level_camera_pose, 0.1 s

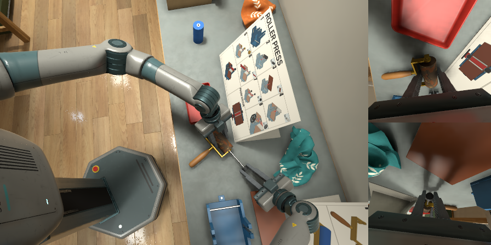R 201 867 46, -45 70 55, -78 0 -63, 24. L 104 862 166, 26 91 -33, 78 0 62, 47. Base. Camera 890, -5 96 27, 100 5 0
R550717262455570555422500437024 L526716292526591467578500562047 B500500500

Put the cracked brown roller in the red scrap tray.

R556717254456571555422500437000 L526716292526591467578500562037
